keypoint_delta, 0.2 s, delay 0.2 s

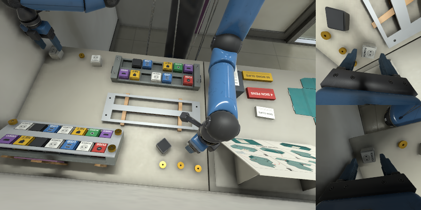R -466 580 545, 0 100 0, 99 0 -12, 66. L 178 581 107, 0 100 0, 76 0 65, 66. Base. Camera 644, 5 91 41, 100 -6 0

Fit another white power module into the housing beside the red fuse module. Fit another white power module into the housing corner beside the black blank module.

R499527501534500494469500502 L501527500475500480526500522 B500500500
